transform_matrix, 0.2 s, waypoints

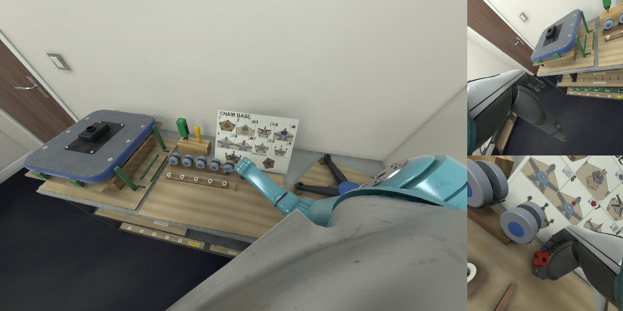R 470 -360 32, 1 0 -100, 70 -71 0, 33, tips 15 22 125, 21 69 126, 4 71 126. L 366 422 349, 0 0 -100, -100 0 0, 96, tips 15 12 123, 21 -106 124, 4 -106 125. Base. Head -34 48. Camera 95 -44 720, 55 -37 -74, -56 -83 0
right matrix: 0.713 0.701 0.009 0.470 0.701 -0.713 0.002 -0.360 0.008 0.005 -1.000 0.032; gripper: 0.033; thumb: 0.015 0.022 0.125; index: 0.021 0.069 0.126; middle: 0.004 0.071 0.126
left matrix: 0.000 -1.000 0.000 0.366 -1.000 0.000 0.000 0.422 0.000 0.000 -1.000 0.349; gripper: 0.096; thumb: 0.015 0.012 0.123; index: 0.021 -0.106 0.124; middle: 0.004 -0.106 0.125
base: 0.000 0.000 0.000
head: -0.595 0.838

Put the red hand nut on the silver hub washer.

right matrix: 0.713 0.701 0.008 0.470 0.701 -0.713 0.002 -0.359 0.007 0.005 -1.000 0.032; gripper: 0.017; thumb: 0.016 0.036 0.121; index: 0.021 0.061 0.123; middle: 0.004 0.068 0.124
head: -0.593 0.838
